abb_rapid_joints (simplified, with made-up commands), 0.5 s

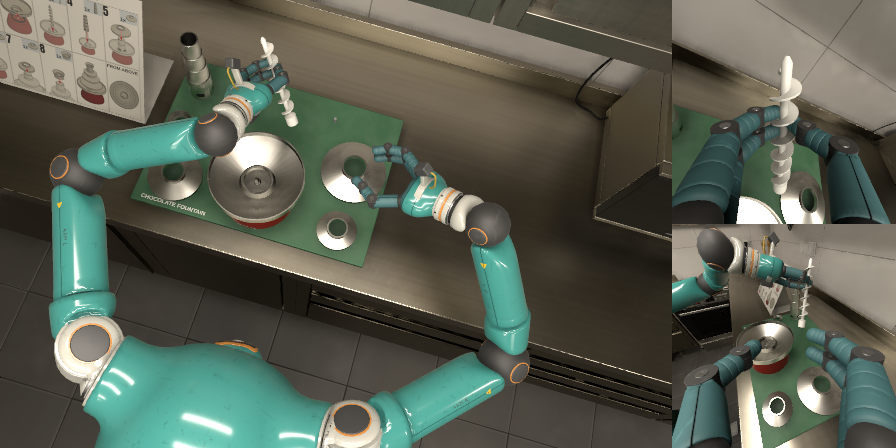R joints 79 67 -7 105 -68 68 -107, 529 -125 1175, 30 89 -34, 95 -32 0, 49, tips 0 -34 146, 12 33 146, -12 33 146. L joints 104 56 -44 105 -142 83 -6, 684 120 1144, 91 -8 -40, 9 -91 40, 3, tips 0 10 145, 12 -10 146, -12 -10 146. Torso joints 391. Base. Camera 84 -125 2090, 33 3 -94, 30 -95 8
T_ROB_R: MoveAbsJ [78.8,66.6,-6.6,104.5,-67.6,68.1,-106.6], v10, fine, tool0;
T_ROB_R: g_MoveTo 49.5;
T_ROB_R: Set_thumb [0.0,-33.9,145.7];
T_ROB_R: Set_index [11.5,32.7,146.4];
T_ROB_R: Set_middle [-11.5,32.6,146.4];
T_ROB_L: MoveAbsJ [104.5,56.2,-44.0,105.2,-141.7,82.7,-5.8], v10, fine, tool0;
T_ROB_L: g_MoveTo 3.3;
T_ROB_L: Set_thumb [0.0,10.0,144.6];
T_ROB_L: Set_index [11.5,-10.3,146.4];
T_ROB_L: Set_middle [-11.5,-10.4,146.3];
Set_torso [390.9];
Set_base [0.0,0.0,0.0];

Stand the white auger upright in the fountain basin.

T_ROB_R: g_MoveTo 49.7;
T_ROB_R: Set_thumb [0.0,-34.2,145.7];
T_ROB_R: Set_index [11.5,32.5,146.5];
T_ROB_R: Set_middle [-11.5,32.9,146.4];
T_ROB_L: MoveAbsJ [99.7,65.1,-42.5,118.8,-143.4,71.8,-15.0], v150, fine, tool0;
T_ROB_L: g_MoveTo 0.0;
T_ROB_L: Set_thumb [0.0,-13.1,132.6];
T_ROB_L: Set_index [11.5,8.9,137.0];
T_ROB_L: Set_middle [-11.5,10.0,135.9];
